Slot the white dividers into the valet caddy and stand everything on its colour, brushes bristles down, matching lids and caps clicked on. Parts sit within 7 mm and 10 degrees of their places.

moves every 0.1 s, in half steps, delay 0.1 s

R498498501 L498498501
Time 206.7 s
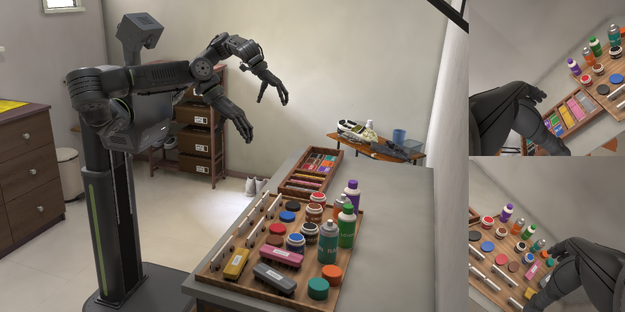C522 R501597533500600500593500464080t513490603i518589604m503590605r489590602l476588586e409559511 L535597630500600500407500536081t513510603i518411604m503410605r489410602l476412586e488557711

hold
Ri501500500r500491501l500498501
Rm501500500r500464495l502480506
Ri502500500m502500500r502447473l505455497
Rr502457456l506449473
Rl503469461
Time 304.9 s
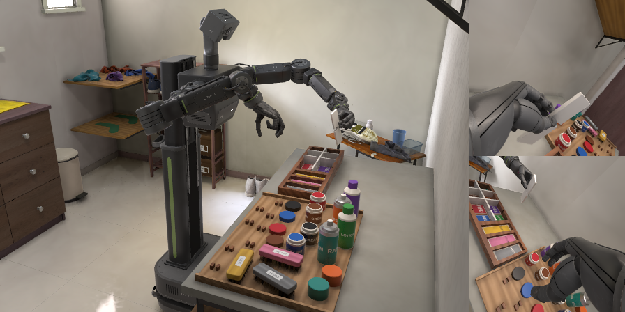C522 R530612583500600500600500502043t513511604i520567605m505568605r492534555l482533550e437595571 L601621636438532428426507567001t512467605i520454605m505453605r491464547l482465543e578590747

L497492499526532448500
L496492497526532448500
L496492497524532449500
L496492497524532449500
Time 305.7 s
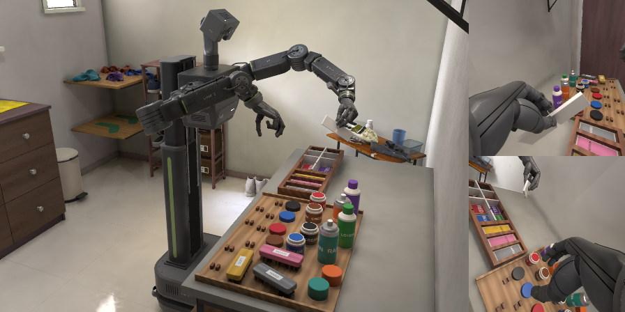C522 R530612583500600500600500502043t513511604i520567605m505568605r492534555l482533550e437595571 L601621635455583467466518592001t512468605i520454605m505453605r491464547l482465543e573571731

L493494499526532448500e481472460
L493494499526532448500e485480467
L493494499524532449500e488488475
L493496499523532451500e489490476
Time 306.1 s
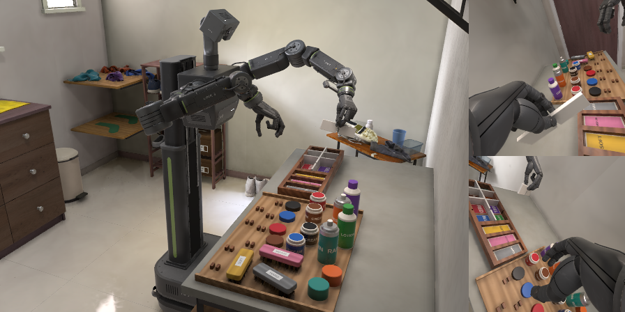C522 R530612583500600500600500502043t513511604i520567605m505568605r492534555l482533550e437595571 L600620635473595484485512598001t512468605i520454605m505453605r491464547l482465543e570567726

L493498499521530455500e491492480
L494498501516522464500
L496498502512516474500e496498491
hold
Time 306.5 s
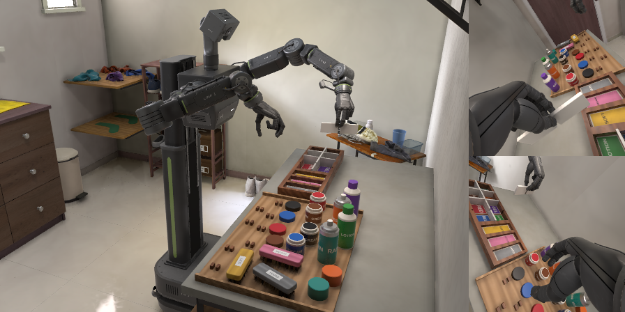C522 R530612583500600500600500502043t513511604i520567605m505568605r492534555l482533550e437595571 L600621635495600497502503600001t512468605i520454605m505453605r491464547l482465543e568565723

L496498502504504494500
L499498503
hold
hold
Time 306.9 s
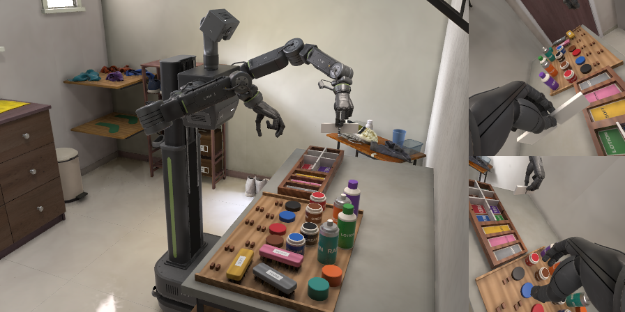C522 R530612583500600500600500502043t513511604i520567605m505568605r492534555l482533550e437595571 L600620635500600500505500600001t512468605i520454605m505453605r491464547l482465543e568565723

hold
hold
hold
L498498505
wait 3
L491510513498504501500
L482524526498510501500
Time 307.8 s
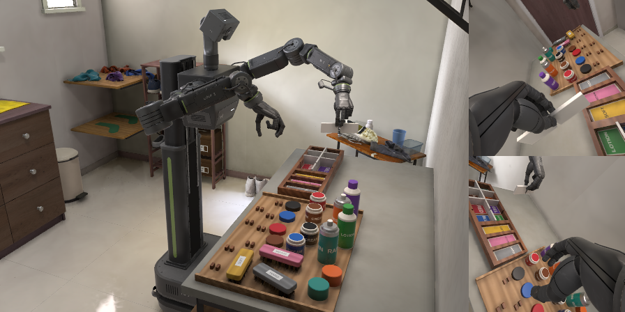C522 R530612583500600500600500502043t513511604i520567605m505568605r492534555l482533550e437595571 L600620636500600500505500600001t512468605i520454605m505453605r491464547l482465543e568565723

L465546548496518502500
L452564567496524502500
L444580577495530504500
L441590581496534506500
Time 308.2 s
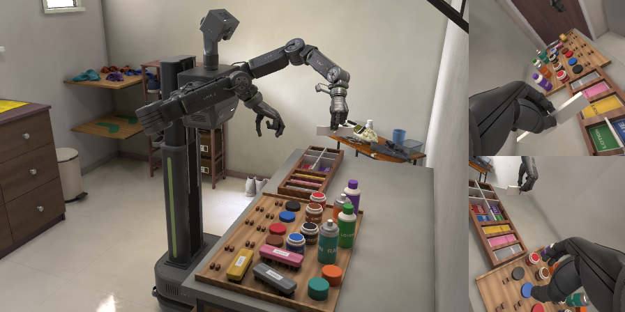C522 R530612583500600500600500502043t513511604i520567605m505568605r492534555l482533550e437595571 L596626641499600499512502599001t512467605i520454605m505453605r491464547l482465543e570566730

L446598574496532506500
L455604563498528505500
L465608548
L474606534499510503500
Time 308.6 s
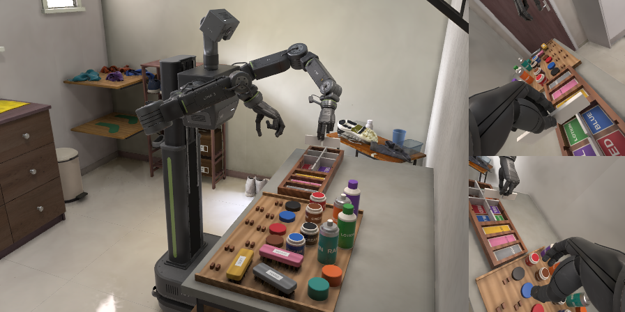C522 R530612583500600500600500502043t513511604i520567605m505568605r492534555l482533550e437595571 L588642653496600497529504596001t512468605i520454605m505453605r491464547l482465543e574574741

L483588521
L490566511500502500500
L496538506
L497518504
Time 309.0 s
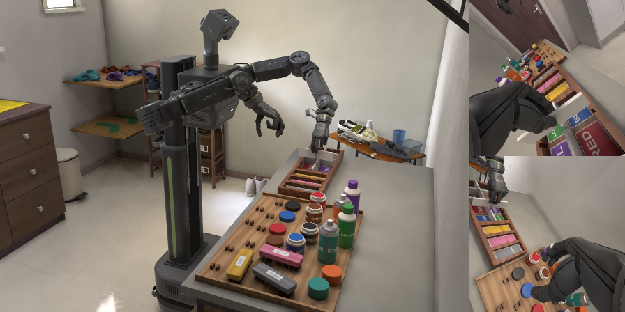C522 R530612583500600500600500502043t513511604i520567605m505568605r492534555l482533550e437595571 L584658657495600497533505594001t512468605i520454605m505453605r491464547l482465543e577583743

hold
hold
hold
L503502501
L504506500500502500500
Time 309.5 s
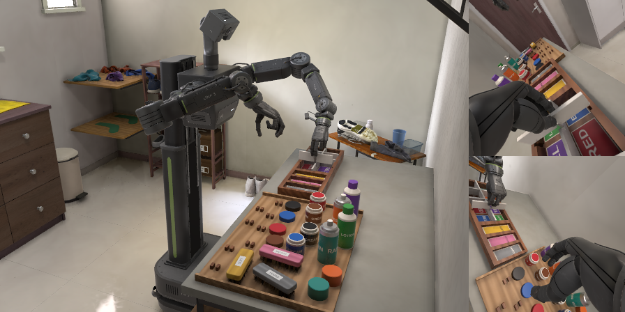C522 R530612583500600500600500502043t513511604i520567605m505568605r492534555l482533550e437595571 L584659657495600497533504594001t512468605i520454605m505453605r491464547l482465543e577583742

L504508500
L503510501
L501510502
L499510503
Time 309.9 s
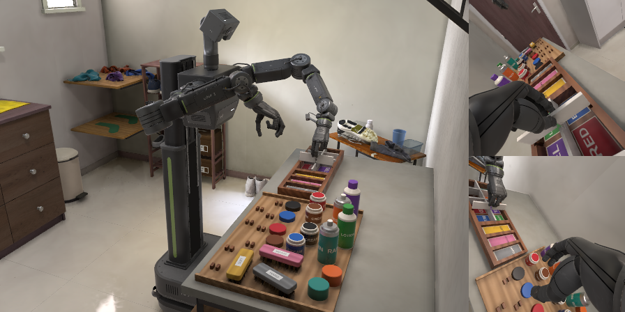C522 R530612583500600500600500502043t513511604i520567605m505568605r492534555l482533550e437595571 L585661656495600497534504594001t512468605i520454605m505453605r491464547l482465543e577585742

L499510503
L497512504
L497514504
L497516504499500498500
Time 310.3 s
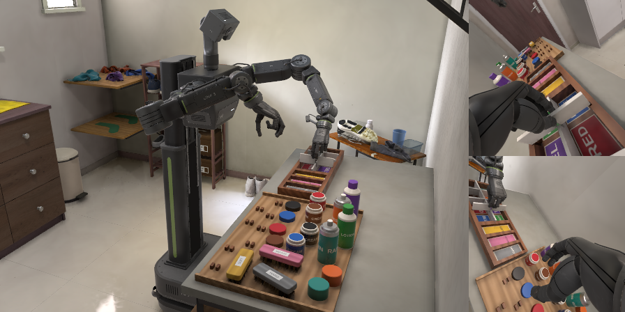C522 R530612583500600500600500502043t513511604i520567605m505568605r492534555l482533550e437595571 L585662656495600497534504594001t512467605i520454605m505453605r491464547l482465543e577586741

L499514503
hold
hold
hold
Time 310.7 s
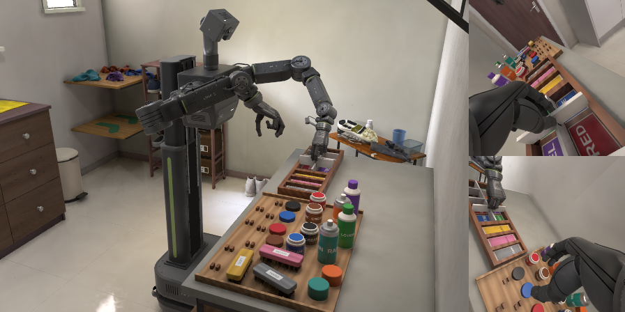C522 R530612583500600500600500502043t513511604i520567605m505568605r492534555l482533550e437595571 L585664657496600497534504594001t512468605i520454605m505453605r491464547l482465543e577587741

hold
Lt501491497i499504498m500504498
Lt500499500i500501500m500501500
Lt500501500i500499500m500499500
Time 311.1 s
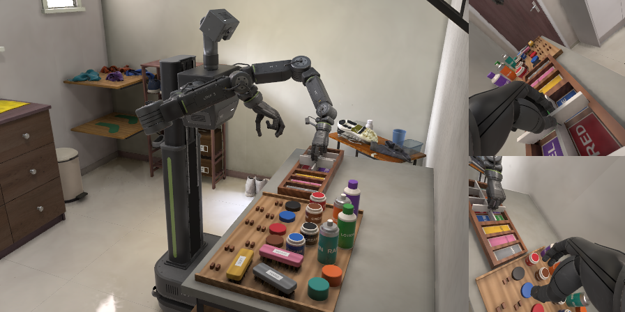C522 R530612583500600500600500502043t513511604i520567605m505568605r492534555l482533550e437595571 L585665657496600497534504594002t512468605i520454605m505453605r491464547l482465543e577587741

Lt500501500i500499500m500498500
Lt500502500i500498500m500498500
Lt500502500i500497500m500497500
Lt500506499i500494500m500495500r500500501l500500501
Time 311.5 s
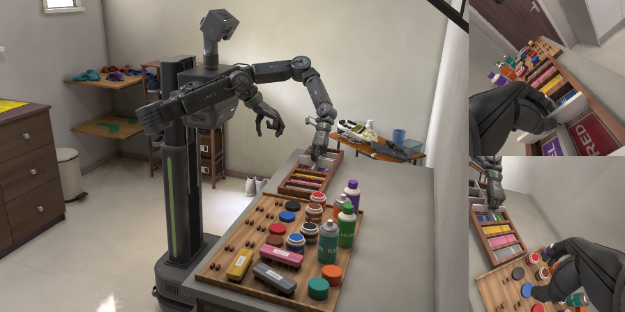C522 R530612583500600500600500502043t513511604i520567605m505568605r492534555l482533550e437595571 L585665657496600497534504594007t512471605i521451606m505450605r491464547l482465543e577587741

Lm500496500r500501505l501502503
Lt500503500i499497500m500498500l501502504
Lr500501503l500501502
Lr500500502l500500501
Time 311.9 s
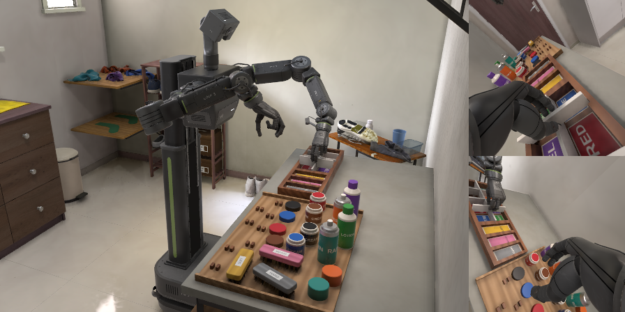C522 R530612583500600500600500502043t513511604i520567605m505568605r492534555l482533550e437595571 L585665657496600497534504594016t512475605i520446606m505446605r491466552l482467547e577587741

L499498503r500500502l500500501
L499490503
L499476503r500500502l500500501
L503470507501502497500l500500501
L509472514504506494500l501500501
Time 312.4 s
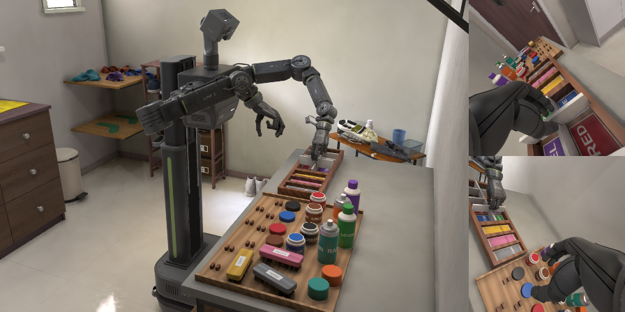C522 R530612583500600500600500502043t513511604i520567605m505568605r492534555l482533550e437595571 L585663657496600497534504594016t512475605i520446606m505446605r491466554l482467548e577586741

L515486517506510493500r500500501l501500501
L514502516504510494500l501500501
L510516511503506496500l500500501
L503524507
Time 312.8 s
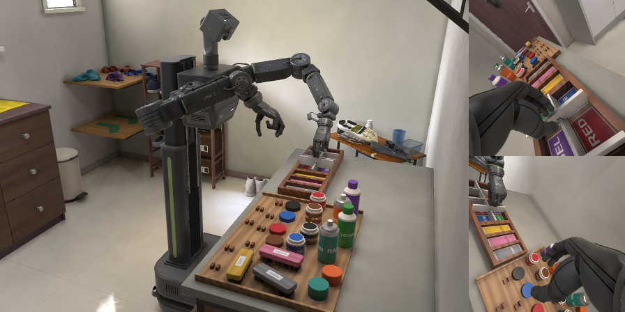C522 R530612583500600500600500502043t513511604i520567605m505568605r492534555l482533550e437595571 L587661659499600499539501592016t512475605i520446606m505446605r491466555l482467549e577584742

L500528504
L499530503
L499532503m500499500
L499530503
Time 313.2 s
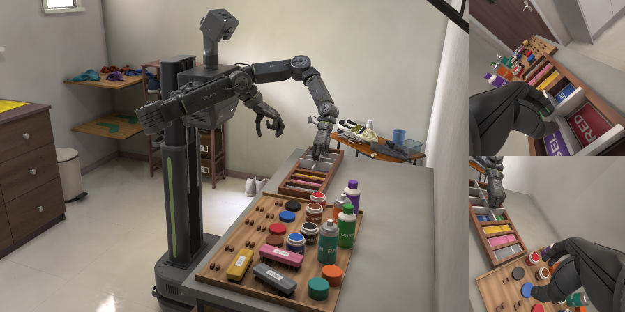C522 R530612583500600500600500502043t513511604i520567605m505568605r492534555l482533550e437595571 L588665659500600500539501592016t512475605i520446606m505447605r491466555l482467550e577586741

L499524503
Lt500500499
hold
Li501501499m500499501
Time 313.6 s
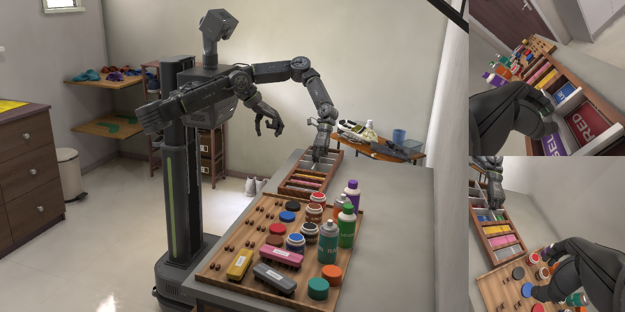C522 R529612583500600500600500502043t513511604i520567605m505568605r492534555l482533550e437595571 L588667659500600500539500592017t512475604i520446606m505446605r491466555l482467550e577588740

Lt501500500
Lt501499501
L499514503i500502500
L500500504
L499482507
L501454526i499502500m501499501
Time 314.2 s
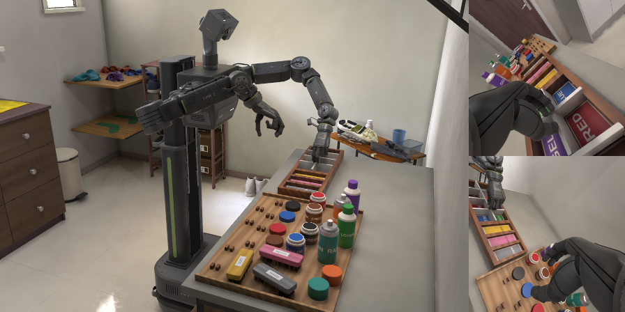C522 R530612583500600500600500502043t513511604i520567605m505568605r492534555l482533550e438595571 L588667659500600500539500592016t512475604i521446605m505446605r491466555l482467550e577587740

L504424551498498501500
L504408582499482498500i500499500
L507406605500466500500i500499500m499501499e469440621
L509412617500456500500m499501499e459456639
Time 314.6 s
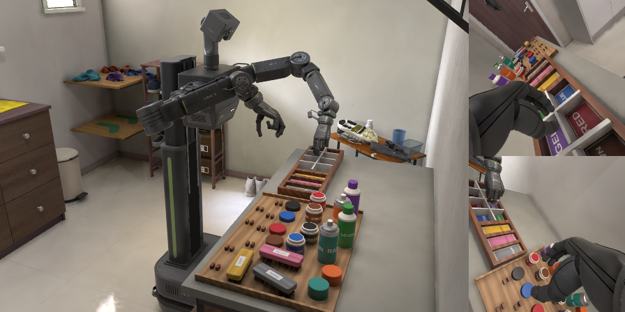C522 R530612583500600500600500502043t513511604i520567605m505568605r492534555l482533550e437595571 L589656667500600500535500594016t513475605i520447605m506445606r491466555l482467550e575578753

L512416623499456503500e451482649
L511418625500458500500e442490645
L511418627501462502500e435504639
L511418627500462500500e429518631
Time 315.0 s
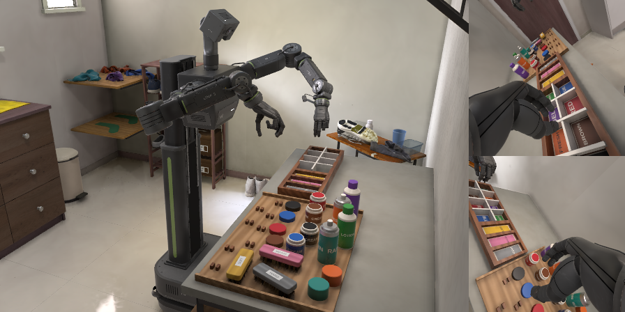C522 R530612583500600500600500502043t513511604i520567605m505568605r492534555l482533550e437595571 L590644684500600499515501599015t513475605i520447605m505446605r491466555l482467550e569575771

L511420627501462502500e425532622
L511420627501462502500
L511420627503462501500
L511420627503460501500
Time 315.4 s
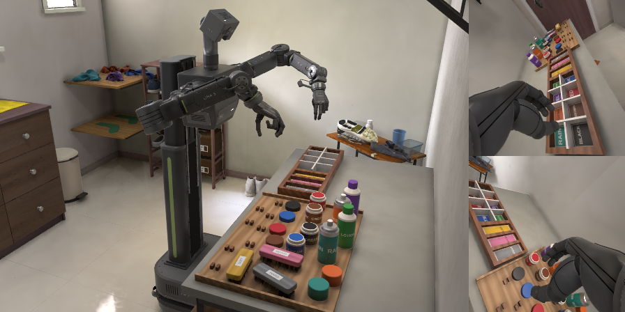C522 R530612583500600500600500502043t513511604i520567605m505568605r492534555l482533550e437595571 L592631704500600499494501600015t513475605i520447605m505446605r491466555l482467550e557579791

L510422624502458499500
L510434610500460500500
L506448592501464502500
L506466574501476502500
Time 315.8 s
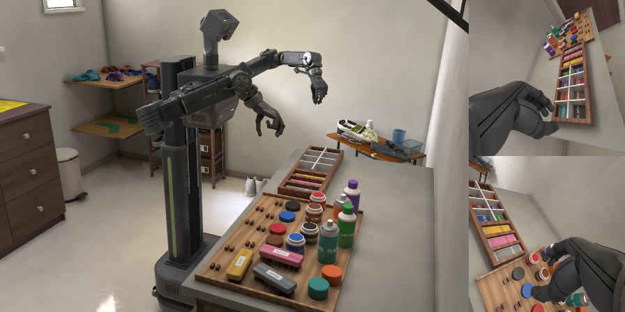C522 R530612583500600500600500502043t513511604i520567605m505568605r492534555l482533550e437595571 L594619723501600499472501596015t513475605i520447605m505446605r491466555l482467550e545587804

L504480560
L504490540
hold
L500498509
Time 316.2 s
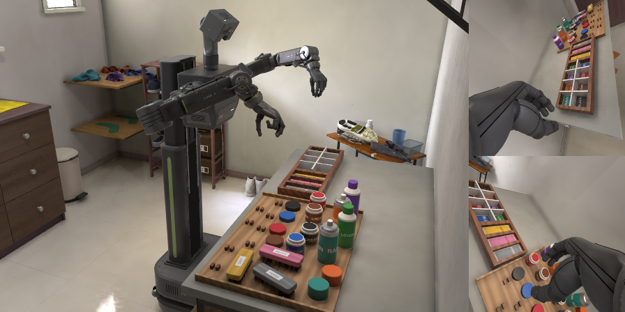C522 R530612583500600500600500502043t513511604i520567605m505568605r492534555l482533550e438595571 L595615734500600499462501593015t513475605i520447605m505446605r491466555l482467550e540592808

hold
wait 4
L497500499
hold
hold
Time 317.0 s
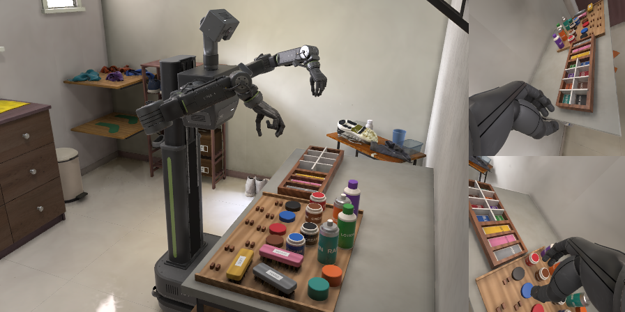C522 R530612583500600500600500502043t513511604i520567605m505568605r492534555l482533550e438595571 L595615734500600499462501593015t513475605i520447605m505446605r491466555l482467550e540592808

hold
L498498501
B500495501
B500485504
B499474507
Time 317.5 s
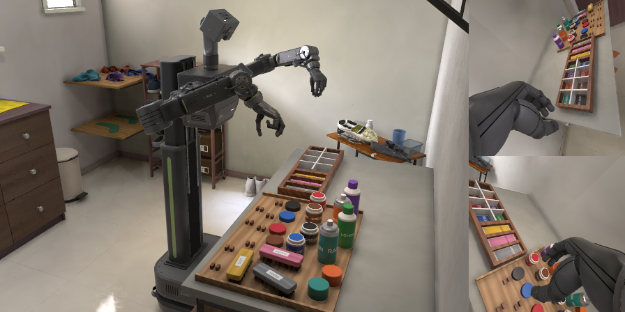C522 R530612582500600500600500502043t513511604i520567605m505568605r492534555l482533550e437595569 L595615734500600499462501592015t513475605i520447605m505446605r491466555l482467550e538592806

B499464509
B498455511
B499446513
B499440515
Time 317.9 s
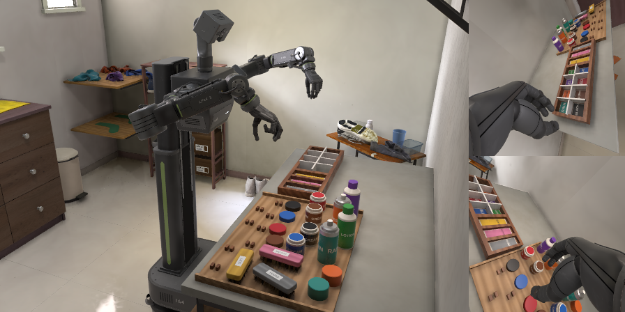C522 R526612570500600500600500505043t513511604i520567605m505568605r492534555l482533550e435595558 L587615723500600499460501591015t513475605i520447605m505446605r491466555l482467550e531592797

B499435517
B498432518
B498431518
B499431517
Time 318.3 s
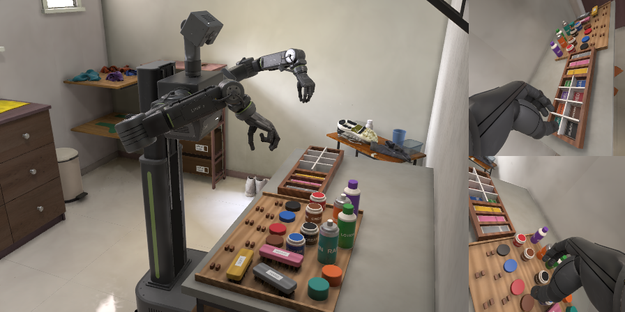C522 R522612548500600500600500509043t513511604i520567605m505568605r492534555l482533550e431595532 L575615704500600499455501589015t513475605i520447605m505446605r491466555l482467550e516592776

B499433517
B499437516
B498443515
B498450512
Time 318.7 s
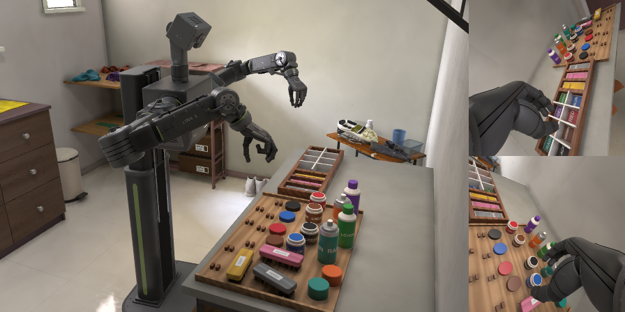C522 R518612525500600500599500514043t513511604i520567605m505568605r492534555l482533550e428595505 L564615684500600500451500587015t513475605i520447605m505446605r491466555l482467550e501592753

B499458510
B499468508
B499478506
B499489503
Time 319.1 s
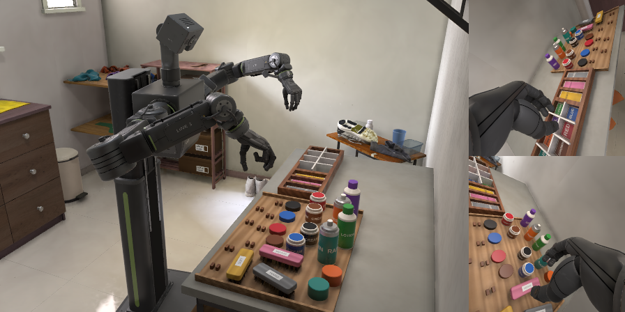C522 R516612512500600500599500517043t513511604i520567605m505568605r492534555l482533550e427595488 L558615672500600500448500586015t513475605i520447605m505446605r491466555l482467550e492592738

hold
hold
hold
hold
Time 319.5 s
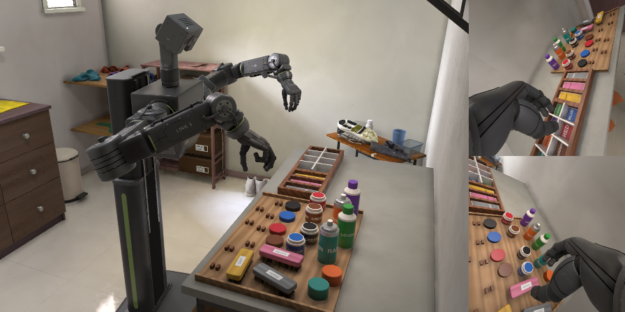C522 R516612512500600500598500517043t513511604i520567605m505568605r492534555l482533550e427595485 L557615672500600499448501585015t513475605i520447605m505446605r491466555l482467550e490592735

hold
R502506495500490500500t500496500i500504500m500504500
R509512491500478500500
R519524484500460500500
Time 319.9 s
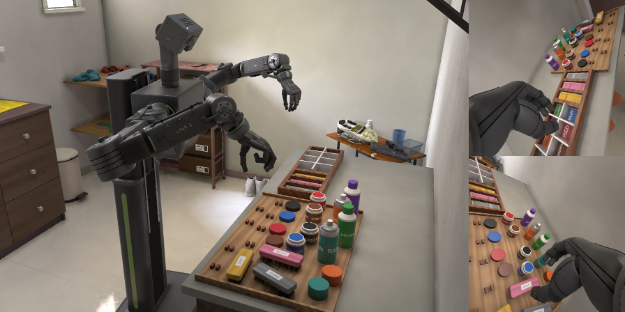C522 R516613511500600500598500520047t513510604i520569605m505570605r492534555l482533550e427595485 L557615671500600500448500586015t513475605i520447605m505446605r491466555l482467550e490592735

R528536476500444500500
R535544470500434500500
R536550468500428500500
R536554470499424498500
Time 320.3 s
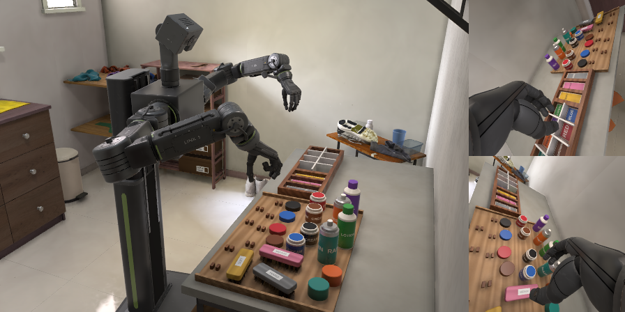C522 R521618507499600500588501548051t513508604i520571605m505571605r492534555l482533550e430596485 L557615671500600499448501586015t513475605i520447605m505446605r491466555l482467550e490592735

R535558470501424497500
R530562475501428497500
R524566480499438498500
R517568485499456498500
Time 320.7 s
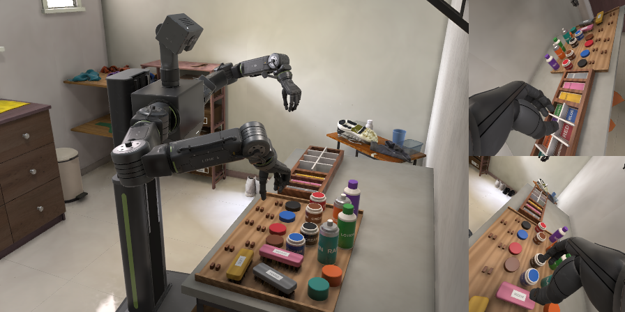C522 R527628503500600501562500579051t513508604i520571605m505571605r492534555l482533550e441598485 L557615671500600499448500586015t513475605i520447605m505446605r491466555l482467550e490592735

R513570490
R507582492
R505596496498496501500
R503606496e510520502
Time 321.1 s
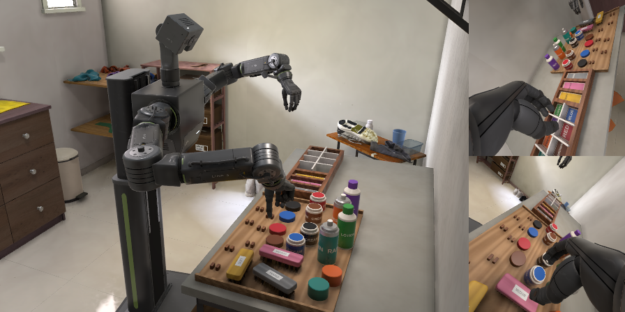C522 R529640501500600501549499587051t513508604i520571605m505571605r492534555l482533550e447601485 L557615671500600499448501586015t513475605i520447605m505446605r491466555l482467550e490592735

R500608500
R500590500
R497568499
R497538499
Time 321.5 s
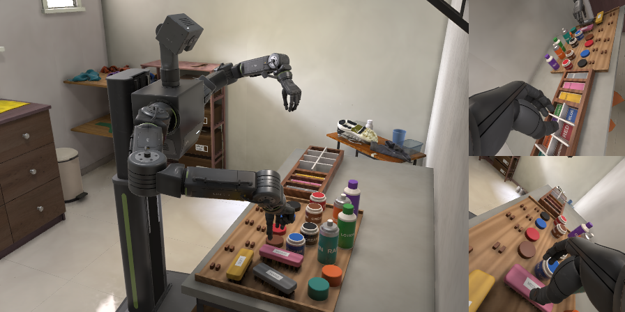C522 R530656500499600500549500587051t513508604i520571605m505571605r492534555l482533550e448604486 L557615671500600499448500586015t513475605i520447605m505446605r491466555l482467550e490592735

hold
hold
hold
hold
R499512503499500498500
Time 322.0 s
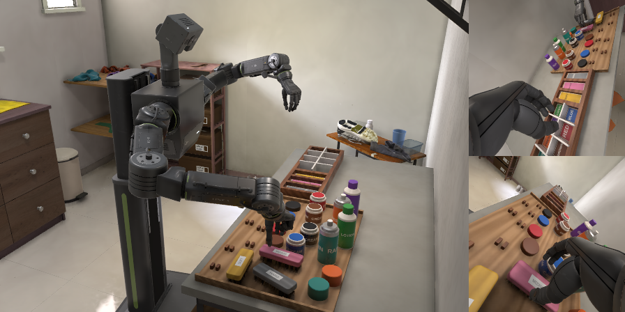C522 R529660500500600500549500587051t513508604i520571605m505571605r492534555l482533550e448606486 L557615671500600499448501586015t513475605i520447605m505446605r491466555l482467550e490592735

R501528502
R501544502501500497500
R501552502
R498552501
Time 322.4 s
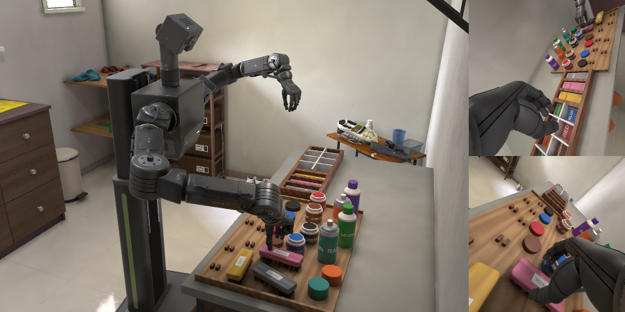C522 R530664500500600500549500587051t513508604i520571605m505571605r492534555l482533550e448607486 L557615671500600499448501586015t513475605i520447605m505446605r491466555l482467550e490592735

R498544501t500504500i500497500m500497500
R498530501t500506500i500495500m500495500
R498518501i500495500m500495500
Rt500505500i500495500m500495500
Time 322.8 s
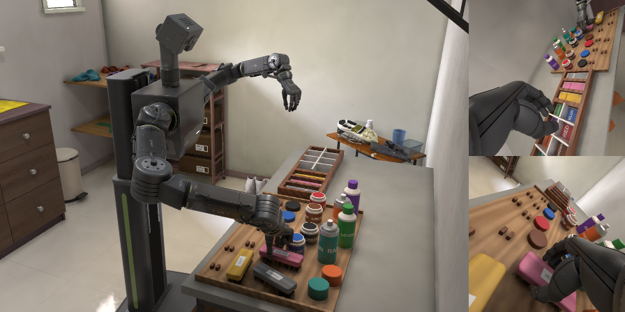C522 R530671500501600500549499587043t513512604i520568605m505568605r492534555l482533550e449610486 L557615671500600499448500586015t513475605i520447605m505446605r491466555l482467550e490592735

Rt500504500i500495500m500495500
Rt500504500i500495500m500495500
Ri500499500m500499500
Rt501511498i499496499m500496498r500500498l500500499
Rt501519496i499492498m500493497l500500498
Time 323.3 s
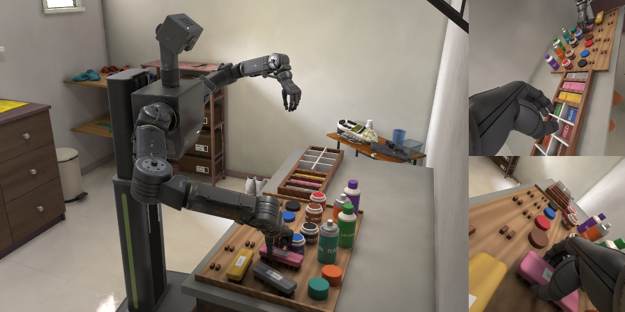C522 R530672501501600500549499587038t513514605i520564605m505564605r492534555l482533550e450610486 L557615671500600499448501586015t513475605i520447605m505446605r491466555l482467550e490592735

Rt501520495i499491498m500491497r500500497
Rt501520496i499489499m500490498l501500498
Rr500500498l501500498
Rr500500498
R498488501i499490498r500500498l500500498
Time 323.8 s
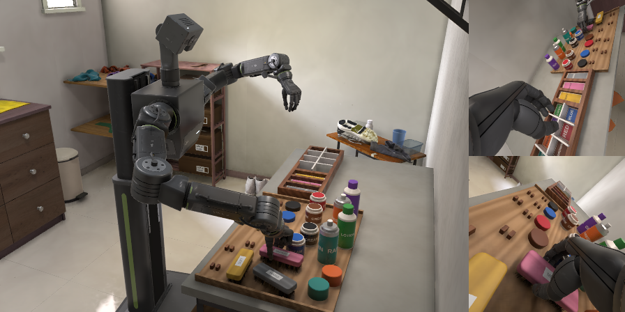C522 R530672501501600500549499587036t512515604i520564606m505564605r492534552l483533547e450610486 L557615671500600499448500586015t513475605i520447605m505446605r491466555l482467550e490592735

R498472501
R498442501t502520495r500500498l500500498
R499408503
R502384514e493462494
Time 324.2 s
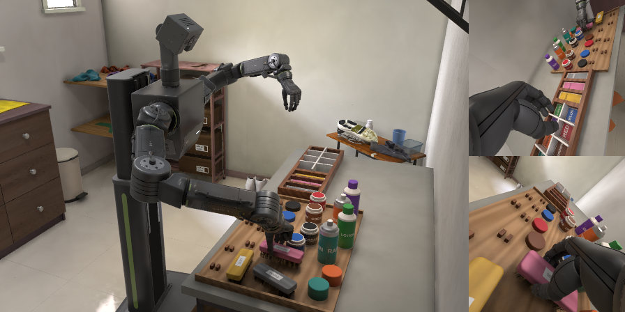C522 R530667501501600500549499587036t513515604i520564605m505564605r492534550l482533545e449609486 L557615671500600500448500586015t513475605i520447605m505446605r491466555l482467550e490592735

R508372536r500501498l500501499
R516386563
R524412593500498500500
R532446615500496500500
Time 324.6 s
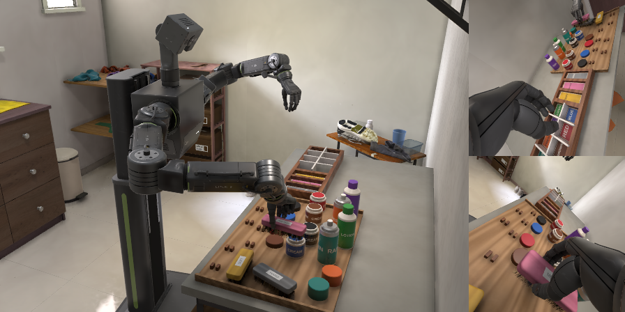C522 R532647509501600500549500587036t513515604i520564605m505564605r492535548l482534544e449603486 L557615671500600500448500586015t513475605i520447605m505446605r491466555l482467550e490592735

R536478629
R537500635500496500500r499501499l500501499
R538512637e574506520
R539516639502496499500
